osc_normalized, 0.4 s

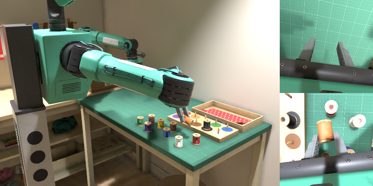R 488 -381 895, 11 -36 -93, -95 -31 1, 32. L 536 156 960, 2 -15 -99, -99 -12 0, 50. Base. Camera -277 -1254 1395, 49 81 -31, 85 -52 -2

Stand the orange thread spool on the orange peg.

[0.158, 0.101, 0.050, 0.353, 0.099, -0.047, 0.57, 0.000, 0.000, 0.000, 0.000, 0.000, 0.000, 0.10, 0.000, 0.000, 0.000]
